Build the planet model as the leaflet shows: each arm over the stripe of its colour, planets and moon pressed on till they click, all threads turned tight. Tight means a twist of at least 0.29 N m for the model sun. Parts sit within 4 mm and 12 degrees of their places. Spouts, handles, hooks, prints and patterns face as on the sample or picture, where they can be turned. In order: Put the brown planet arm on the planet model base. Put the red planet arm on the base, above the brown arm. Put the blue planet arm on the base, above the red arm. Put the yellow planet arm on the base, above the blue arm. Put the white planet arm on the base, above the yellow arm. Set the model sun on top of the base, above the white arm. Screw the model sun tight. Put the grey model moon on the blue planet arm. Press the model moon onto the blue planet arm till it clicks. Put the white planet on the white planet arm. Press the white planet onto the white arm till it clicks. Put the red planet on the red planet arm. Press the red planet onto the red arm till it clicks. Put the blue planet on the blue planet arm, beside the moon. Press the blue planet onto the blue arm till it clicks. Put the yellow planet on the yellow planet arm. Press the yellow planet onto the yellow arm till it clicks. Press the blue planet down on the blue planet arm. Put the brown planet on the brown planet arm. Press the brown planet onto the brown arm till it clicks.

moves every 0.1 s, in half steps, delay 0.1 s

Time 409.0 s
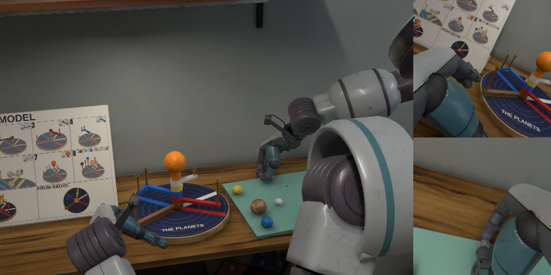C524 R536691595470591470483526595004t524540633i527573635m509555581e666599572 L456666493552561560573505432119t521514652i530370654m506370655e508702372

R498482499m500500503
R501484498
R500488500m500499502
R500496500
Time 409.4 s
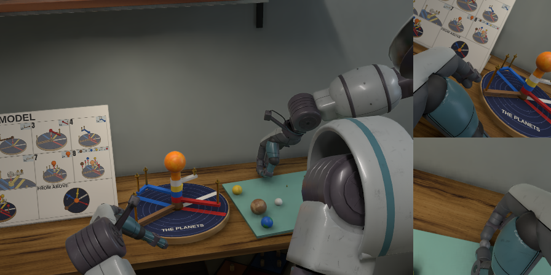C524 R536688595470591470483525595004t524540633i527573636m509555583e666597572 L456666493552561560573505432119t521514652i530370654m506370655e508702372

hold
hold
R493464496500496500500
R482428492500490500500e493458496
R464408482500486500500e480448496
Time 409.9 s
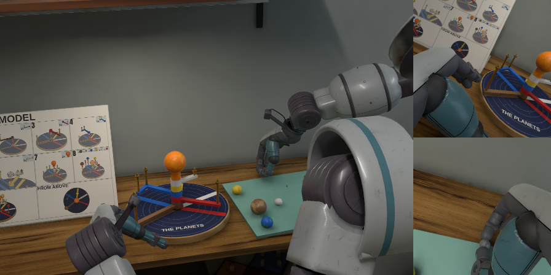C524 R535685595470591470482526595003t524540633i527573636m509554584e667595571 L456666493552561560573505432119t521514652i530370654m506370655e508702372

R448410474500484500500e466452495
R435416469500484500500
R425424466500484500500
R419436460498482499500
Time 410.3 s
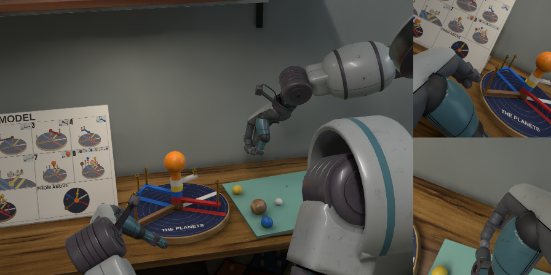C524 R525666590473591467472525593003t524540633i527573636m509554584e660585570 L456666493552561560573505432119t521514652i530370654m506370655e508701372

R415440460500482500500e429476493
R410446455500484500500e419476490
R409452454500484500500e420484488
R407460453499484502500e418494487
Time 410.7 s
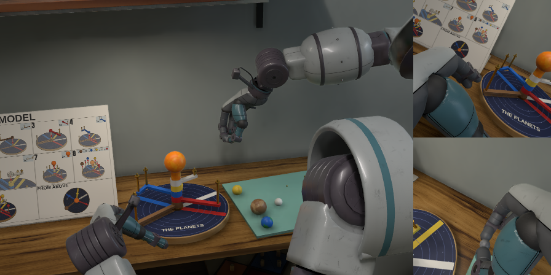C524 R507653581479591464460526588003t524540633i527573636m509554584e645580569 L456666493552561560573505432119t521514652i530370654m506370655e508702372

R405468452499484502500e413500484
R401470452501484503500e409500479
R401478452502484501500e406524480
R402484450502482501500e404542479
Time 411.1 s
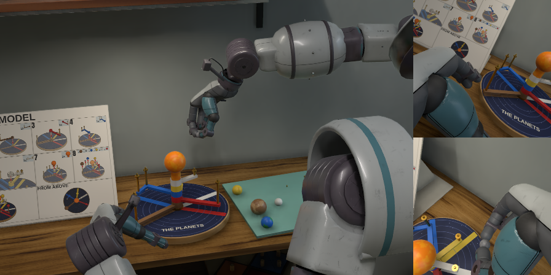C524 R487645571483590461449526582003t524540633i527573636m509554584e625579565 L456666493552561560573505432119t521514652i530370654m506370655e508702372

R402494450499482502500e404536472
R401504452499484502500
R401512452501484503500
R408538452502484501500t501502499
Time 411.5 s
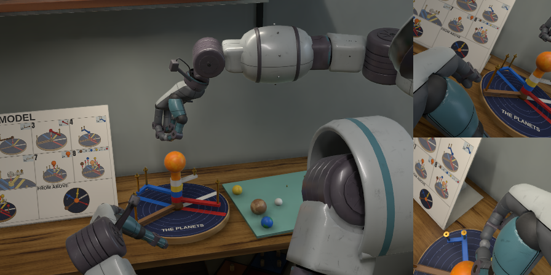C524 R466643560488590459439526575003t524540633i527573636m509554584e604587559 L456666493552561560573505432119t521514652i530370654m506370655e508702372

R421556461502486501500t501504499i500497499e418540457
R447562476501490503500i501496499m500501499e445538472
R475556491501494503500m500501498e479532488
R496548500i501496498m500501498
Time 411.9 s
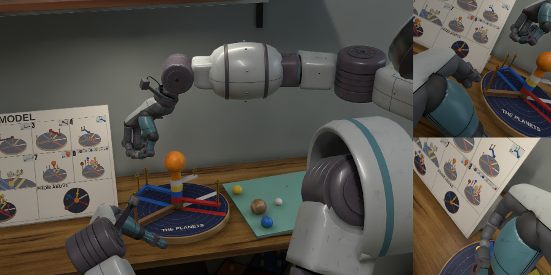C524 R450651552493590458432526568003t525540633i527573636m509554584e587595550 L456666493552561560573505432119t521514652i530370654m506370655e508702372

R501536503
R502520501t501502499i500498499
R500508500m500499502
hold
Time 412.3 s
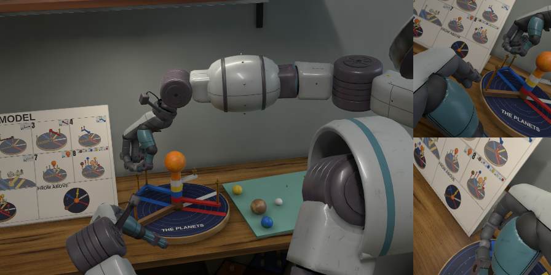C524 R448660552493590458430526567003t525540633i527572636m509555582e586600550 L456666493552561560573505432119t521514652i530370654m506370655e508702372

Rt500503499
hold
R502504501
R502508501e501518503
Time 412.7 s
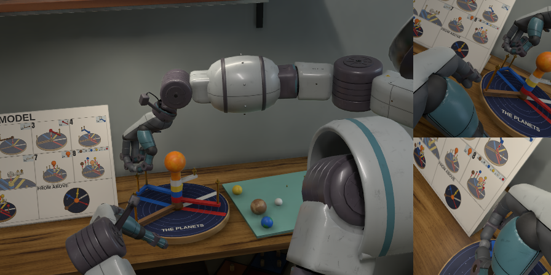C524 R448661552493591458430525567003t525540633i527573636m509554584e586600550 L456666493552561560573505432119t521514652i530370654m506370655e508702372

hold
hold
hold
hold
